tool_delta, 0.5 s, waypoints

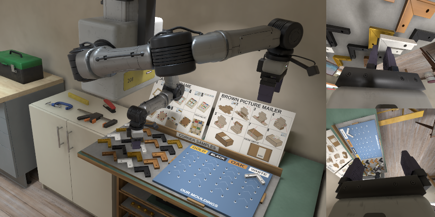R 338 314 816, 0 100 0, -53 0 -85, 94. L -80 811 1258, 0 100 0, 22 0 -97, 17. Base. Camera 902, 3 43 90, 100 -7 0

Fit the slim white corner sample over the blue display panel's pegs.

R500500500 L671596499500500500483
